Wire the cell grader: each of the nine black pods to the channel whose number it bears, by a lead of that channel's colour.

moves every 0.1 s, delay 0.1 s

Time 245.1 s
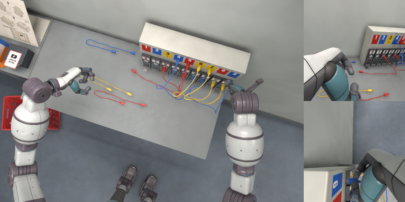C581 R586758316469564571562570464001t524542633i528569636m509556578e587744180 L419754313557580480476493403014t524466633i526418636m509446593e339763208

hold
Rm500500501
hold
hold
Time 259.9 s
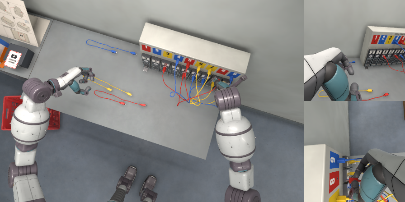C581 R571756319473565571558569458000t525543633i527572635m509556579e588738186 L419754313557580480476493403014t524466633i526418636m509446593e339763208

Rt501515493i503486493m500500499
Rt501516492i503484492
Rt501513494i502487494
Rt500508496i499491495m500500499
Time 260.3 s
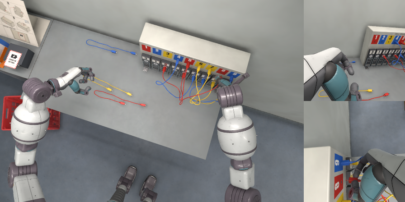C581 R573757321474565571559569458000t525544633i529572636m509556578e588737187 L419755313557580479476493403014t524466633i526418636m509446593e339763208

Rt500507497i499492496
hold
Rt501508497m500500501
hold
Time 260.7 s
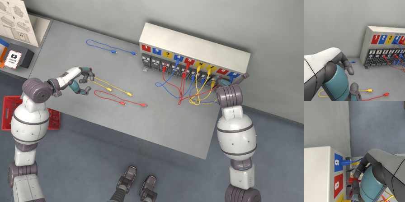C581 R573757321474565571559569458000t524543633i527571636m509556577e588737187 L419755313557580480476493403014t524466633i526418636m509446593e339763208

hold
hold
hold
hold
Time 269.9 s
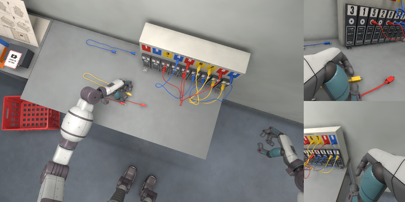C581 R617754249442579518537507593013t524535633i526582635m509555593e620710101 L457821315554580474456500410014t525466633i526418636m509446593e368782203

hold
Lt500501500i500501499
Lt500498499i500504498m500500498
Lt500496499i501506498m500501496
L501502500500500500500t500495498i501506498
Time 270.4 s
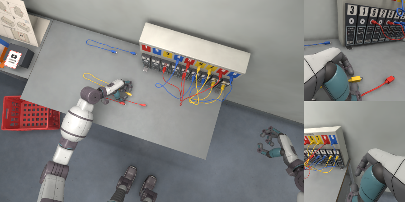C581 R617755249442579518537507593013t524535633i526582635m509555593e620710101 L457821315554580474456500410013t525466633i526419635m509446593e368782203

Lt500495499m500500496
L500501500t499495499i500503499m500500496
Li500502500m500500496
Lm500500496
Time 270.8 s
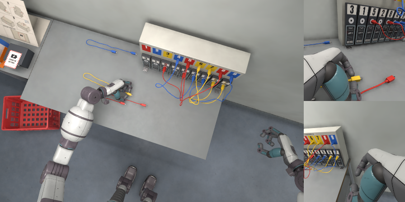C581 R617755249442579518537507593013t524535633i526582635m509555593e620710101 L457821315554580473456500410006t525461632i527425633m509446587e368782203

Lt499497500i500502501m500500496
Lt500497500i500502500m500500496
Lt500496500i500503500m500500496
Lm500499497
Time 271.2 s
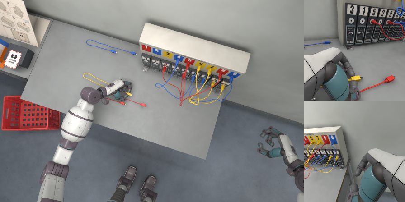C581 R617755249442579518537507593013t524535633i526582635m509555593e620710101 L457821315554580474456500410002t525459632i527427633m509446582e368782203

Lt500496499i501503499
Lm500498499
Lt500496499i501503499
hold
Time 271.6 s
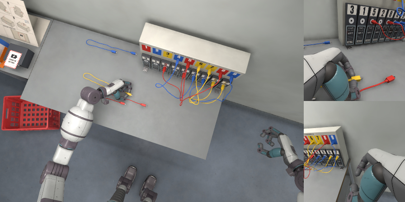C581 R617755249442579518537507593013t524535633i526582635m509555593e620710101 L457821315554580474456500410001t525458632i528428634m509445579e368782203

L501497500
L501493500i500504499
L500489501i500503499
L500487500t500499500i500502500
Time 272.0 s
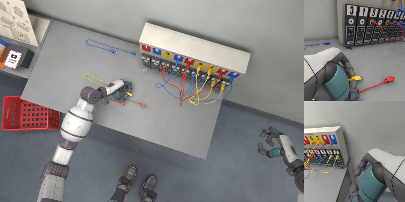C581 R617755249442579518537507593013t524535633i526582635m509555593e620710101 L457820315554580474456500410001t525457632i528428634m509444579e368782203

L500485500i500501500m500501502
L500484500m500501503
L500489500m500501504
L500496500
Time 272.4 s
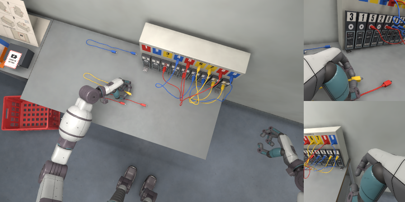C581 R617755249442579518537507593013t524535633i526582635m509555593e620710101 L457814315554580474456500410001t525458632i527428635m509445580e367781204

hold
hold
L500494500499497501500t500497499i501503499m500500501e503502498
L500487500498494501500t500495498i501505498
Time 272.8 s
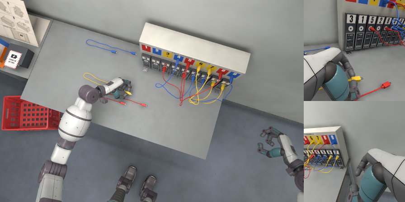C581 R617755249442579518537507593013t524535633i526582635m509555593e620710101 L457813315554580474456500410001t525458633i527428635m509445583e366781204

L501483500496491502500t500493497i501507497m500500498
L501484500495489502500t501491497i501508496m500500497
L503484500494486502500t501492498i501507497m500500496
L504483499494484502500t502491497i502509496m500499497
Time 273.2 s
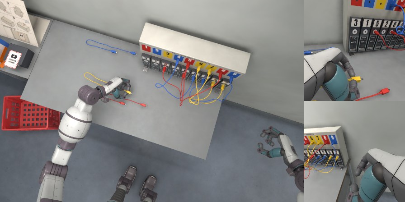C581 R617754249442579518537507593013t524535633i526582635m509555593e620710101 L458807315555580476467494406000t524457632i527428635m509445582e368782203

L505483500493483502500t502490495i502510494
L505485501493483502500t502488494i502512493
L506486501493483502500t502487493i502513492
L507487502493483501500t502485493i503515492
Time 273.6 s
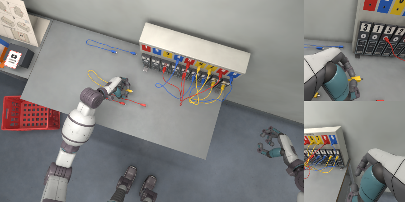C581 R617755249442579518537507593013t524535633i526582635m509555593e620710101 L460800315559579482491484402000t524456633i527428635m509444579e373785201

L509489502492483500500
L510491503492483500500
L510492504492483500500i503515491
L511493504493483500500
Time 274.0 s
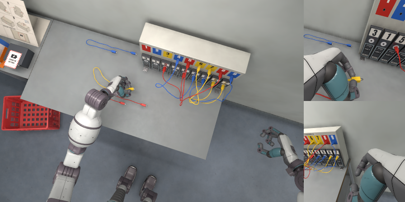C581 R617755249442579518537507593013t524535633i526582635m509555593e620710101 L463795316562577488516473405000t524456633i527428635m509444579e383788202

L511495504493483499500
L511495505493483498500
L511497506493483498500
L511497507493484497500e521500509
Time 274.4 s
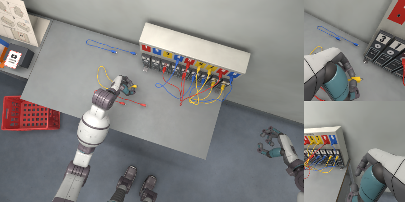C581 R617755249442579518537507593013t524535633i526582635m509555593e620710101 L467792319566575496538462416000t524456633i527428635m509444579e396790203

L511497508493484497500e509497513
L509497510494483497500e503495515
L509497510494483496500e503495514
L509499510494483495500e503495514
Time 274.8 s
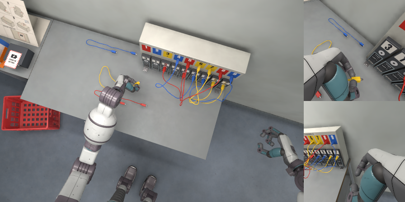C581 R617754249442579518537507593013t524535633i526582635m509555593e620710101 L472791323569572506555452432000t524456633i527428635m509444579e402789208

L509499511495483495500e504495514
L509498512495483495500e505495514
L508499513495483494500e506495513
L507500514496483494500t503487493i503513492e513496509
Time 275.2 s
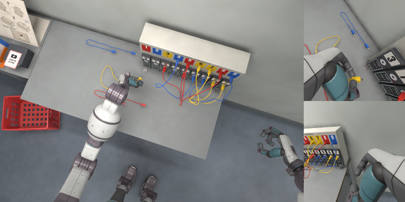C581 R617755249442579518537507593013t524535633i526582635m509555593e620710101 L476790328572567518566443451000t524456633i527428635m509444579e404787213

L508499515497483494500t503485492i503515491e514496510
L509499515497484494500e509494512
L507501516497485494500e503493515
L506498518498487495500t503487493i503513492e501492517
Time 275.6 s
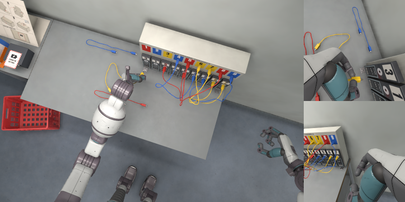C581 R617755249442579517537507593013t524535633i526582635m509555593e620710101 L479790335572562532570434472000t524456633i527428635m509444579e408785218

L506500518499492497500t503491496i502510495m500500499e504492516
L506500518500496498500t502493497i501507496e508493513
L505499512t502494497
hold
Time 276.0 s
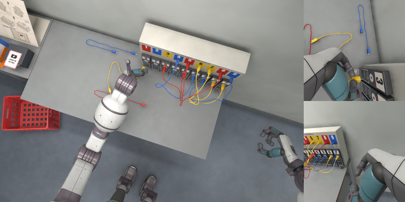C581 R617754249442579518537507593013t524535633i526582635m509555593e620710101 L482789343570559540569430483000t524456633i527428635m509444578e410782224

hold
L500499500500500500500i501506497
L500500500
hold
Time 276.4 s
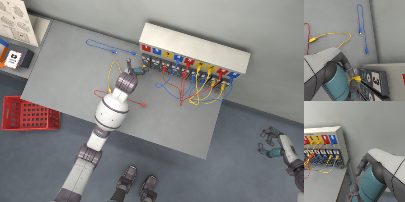C581 R617755249442579518537507593013t524535633i526582635m509555593e620710101 L482789344570559541569430483000t525457633i527428635m509444578e411781225

hold
hold
hold
L501498505497499501500
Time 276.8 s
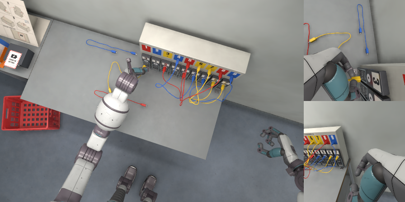C581 R617755249442579518537507593013t524535633i526582635m509555593e620710101 L482789344570559541569430483000t525457633i527428635m509444578e411781225

L502496509495497501500
L503496509t501493497i501507496
L502501506t501494498i501506497
L502500506500500501500
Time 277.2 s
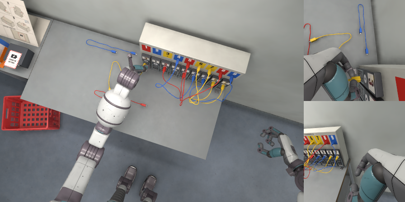C581 R617755249442579518537507593013t524535633i526582635m509555593e620710101 L483789347569561540570429488000t525457633i527428635m509444578e414779229

L502498506
L501500505
L501501505
Lt502493497i502507496
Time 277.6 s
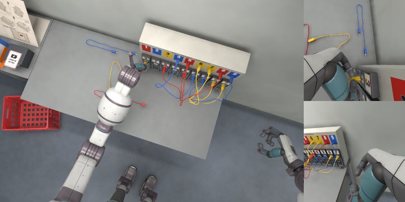C581 R617755249442579518537507593013t524535633i526582635m509555593e620710101 L484789349568562540570430488000t524457633i527428635m509444578e415778230

Lt502491496i501509495
L501500502t503490496i502510495
Lt503488495i502512494
Lt503486494i503513493
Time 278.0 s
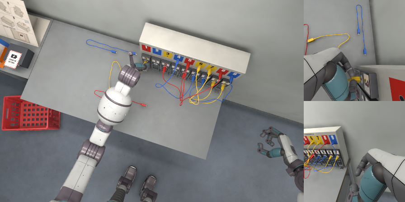C581 R617755249442579518537507593013t524535633i526582635m509555593e620710101 L484788349568562540570430488000t524457632i527428635m509444578e415778231

Lt503485493i503515492
hold
Li502515491
hold
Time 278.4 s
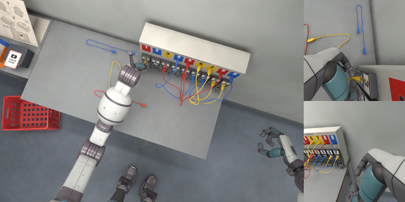C581 R617754249442579518537507593013t524535633i526582635m509555593e620710101 L484788349568562540570430488000t524456632i527428635m509444578e416778231

hold
hold
hold
L501501501500499500500t504482491i504518489m500500501e495499502
L502501500501498500500t505475486i505524484e492499503
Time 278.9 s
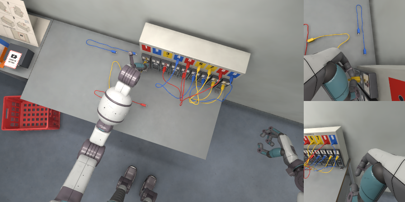C581 R617755249442579518537507593013t524535633i526582635m509555593e620710101 L484788350568561540570430488000t524456633i527428635m509444578e416778231

L501501500501497499500t505474485i506525483e495500501
L501501501501497499500t505473484i506526482
L502500502
L502500503
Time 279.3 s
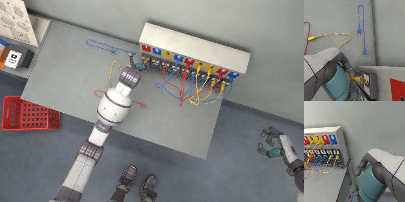C581 R617754249442579518537507593013t524535633i526582635m509555593e620710101 L484789350567560544570430490000t524456633i527428635m509444579e414778231

L502500504
L503500505
L503500506e499495507
L503500506e495494509
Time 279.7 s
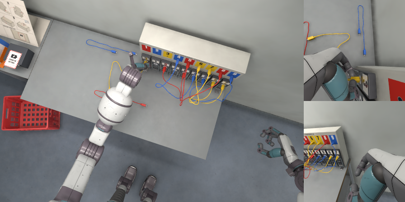C581 R617754249442579518537507593013t524535633i526582635m509555593e620710101 L485789351567560544570430490000t523455633i527428636m509444579e414777232

L502500506e496495507
L502501505
hold
hold
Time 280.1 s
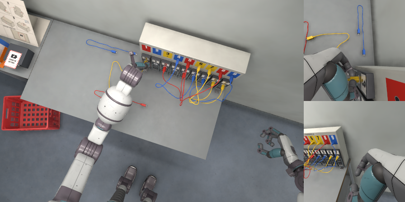C581 R617754248442579518537507593013t524535633i526582635m509555593e620710101 L485789351567560544570430490000t522455632i527428636m509444579e413776234

L501500503t506480489i505521486
L500500501500500500500t502493497i501508496
Lt500501500i501500500
Li500499500
L500500500t500501500i500499500
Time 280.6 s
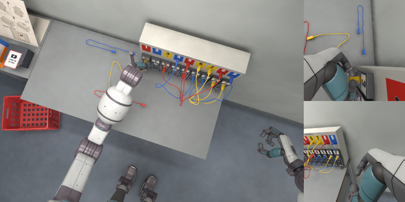C581 R617754249442579518537507593013t524535633i526582635m509555593e620710101 L485788351566560544571430490000t522456632i527427636m509444579e413776233

L499500499t500501500i499499500
L495497495t500503500i499497500
L490492490t501508500i499492499m500501504
L484485485500502501500t502509500i499492499m500500507
L481480483501505502500t502506501i500495500m500500507
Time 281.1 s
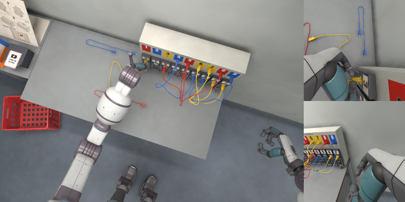C581 R618755249442579518537507593013t524535633i526582635m509555593e620710101 L483787349566561544571430490006t522460632i526423636m509444580e411777232

L480479482502510505500t501502501i500499500m500500507e471500499
L481480482503514506500m500501506e465497501
L482483481504517507500m500501506
L483487481505518507500
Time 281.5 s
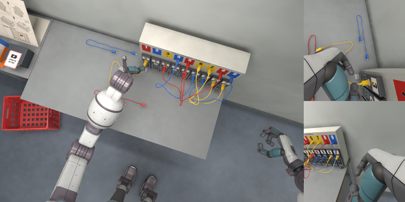C581 R617755249442579518537507593013t524535633i526582635m509555593e620710101 L475779341568563537573435479013t524466633i526418635m509445589e400777231

L485494480505518506500
L487499480506517506500
L489502481506517505500
L491504481506518505500
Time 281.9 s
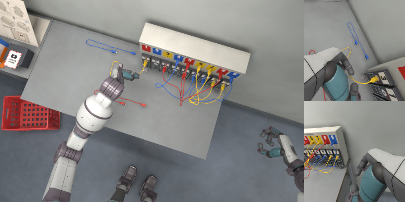C581 R617755249442579518537507593013t524535633i526582635m509555593e620710101 L468776332569568525570445456013t524466633i526418635m509446593e385776228

L492507482506518505500e464494488
L494509483507517504500e464494487
L495510484507517504500
L496512484506517503500
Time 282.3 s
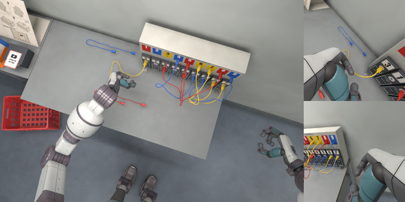C581 R617754249442579518537507593013t524535633i526582635m509555593e620710101 L465778324569571515560455434013t524466633i526418635m509446593e370774222

L497511485507518503500
L498513486507518503500
L499513486507517502500
L500514487507517502500
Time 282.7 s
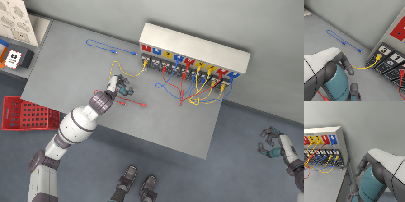C581 R617755249442579518537507593013t524535633i526582635m509555593e620710101 L464784317567574504543466416013t524466633i526418635m509446593e358771217

L501515487507517502500
L502516488507517502500
L502516488507517501500
L503517489507518501500
